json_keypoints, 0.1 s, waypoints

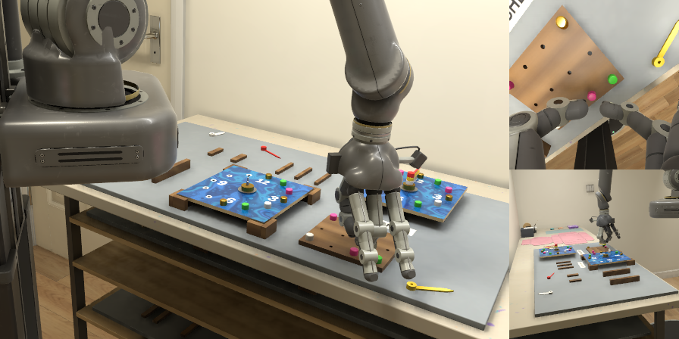R 474 11 53, 0 0 -100, -5 -100 0, 14, tips 0 -20 158, 30 122 159, 0 18 160, -30 124 157. Base. Camera 70 -727 487, 27 89 -36, 96 -26 6
{"arm": {"points": [473.6, 11.6, 172.6, 474.3, 28.1, 52.5, 472.7, -6.1, 52.7], "thumb": [0.0, -20.0, 157.8], "index": [30.3, 122.0, 159.4], "middle": [0.0, 17.5, 159.6], "ring": [-30.3, 124.3, 156.8]}, "base": [0.0, 0.0, 0.000]}

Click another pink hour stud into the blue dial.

{"arm": {"points": [474.3, 12.6, 163.7, 475.1, 29.8, 43.7, 473.8, -3.9, 43.6], "thumb": [0.0, -19.2, 157.2], "index": [30.3, 125.7, 155.9], "middle": [0.0, 17.0, 159.2], "ring": [-30.3, 123.7, 157.4]}, "base": [0.7, 0.0, 0.000]}
